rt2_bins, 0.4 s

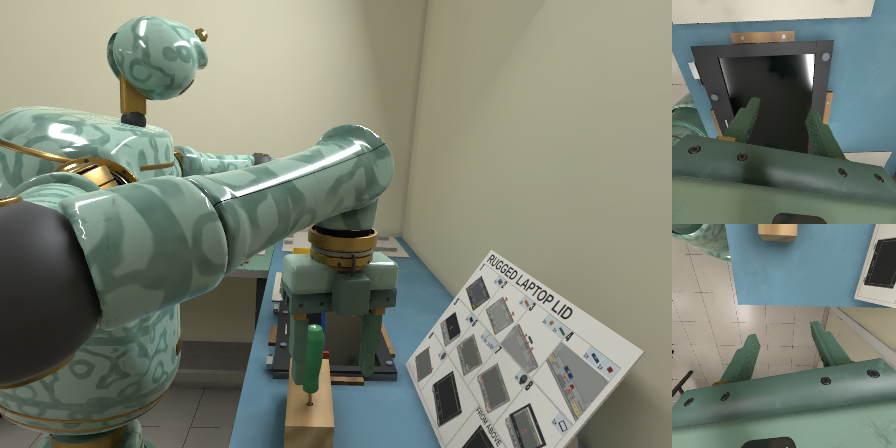R 360 -362 236, 1 0 -100, 99 13 1, 66. L 515 257 137, 1 1 -100, 93 -38 0, 60. Base. Camera 258 -793 488, 21 96 -21, 98 -20 7

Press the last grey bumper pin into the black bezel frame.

0 128 128 128 128 128 128 102 112 120 140 128 128 128 116 128 128 128
